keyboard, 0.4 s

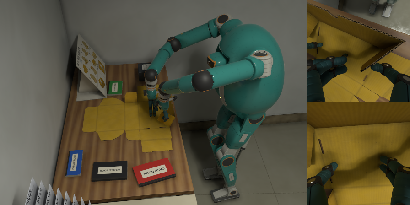R -43 1220 1490, 0 100 -1, 7 -1 -100, 101, tips 0 -60 145, 12 58 146, -12 59 146. L 10 1172 1376, -10 96 27, 39 29 -88, 48, tips 0 34 129, 12 -32 131, -12 -32 131. Base. Camera 1238, -2 62 78, 100 3 0

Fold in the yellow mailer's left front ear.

R> x16 thumb 0 1 1 middle 0 -1 0 L> d32 f5 w40 i5 e10 j2 x1
